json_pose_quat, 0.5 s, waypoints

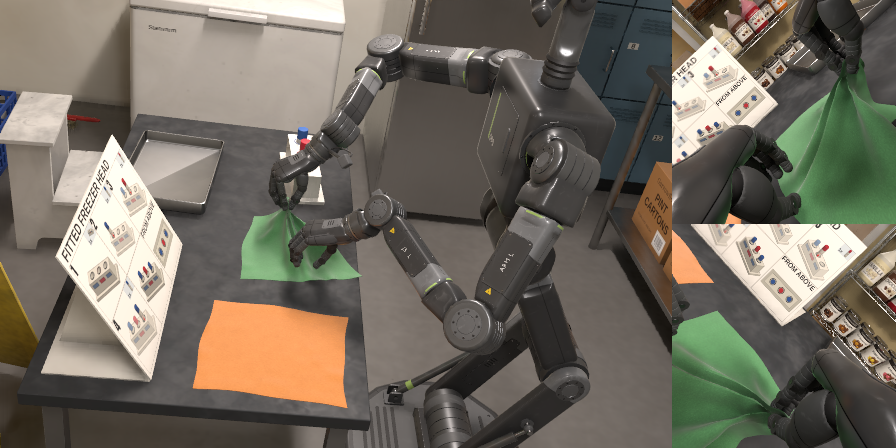R 498 -99 73, 7 3 -100, 95 30 8, 1, tips 15 30 124, 20 45 124, 4 47 125, -12 47 122, -28 49 110. L 436 69 45, 21 -4 -98, -95 21 -22, 24, tips 15 -27 125, 21 -66 125, 4 -67 125, -13 -66 122, -28 -69 109. Base. Camera 566 1407 1033, -11 -83 -55, -99 4 14
{"right": {"position": [0.498, -0.099, 0.073], "rotation": [0.022, 0.591, 0.806, 0.032], "gripper": 0.001, "thumb": [0.015, 0.030, 0.124], "index": [0.020, 0.045, 0.124], "middle": [0.004, 0.047, 0.125], "ring": [-0.012, 0.047, 0.122], "little": [-0.028, 0.049, 0.110]}, "left": {"position": [0.436, 0.069, 0.045], "rotation": [0.069, -0.623, 0.775, -0.084], "gripper": 0.024, "thumb": [0.015, -0.027, 0.125], "index": [0.021, -0.066, 0.125], "middle": [0.004, -0.067, 0.125], "ring": [-0.013, -0.066, 0.122], "little": [-0.028, -0.069, 0.109]}, "base": [0.000, 0.000, 0.000]}

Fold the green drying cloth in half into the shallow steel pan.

{"right": {"gripper": 0.000, "thumb": [0.015, 0.038, 0.122], "index": [0.020, 0.043, 0.123], "middle": [0.005, 0.045, 0.124]}, "left": {"position": [0.451, 0.068, 0.022], "rotation": [0.021, -0.626, 0.779, -0.026], "little": [-0.027, -0.069, 0.109]}}
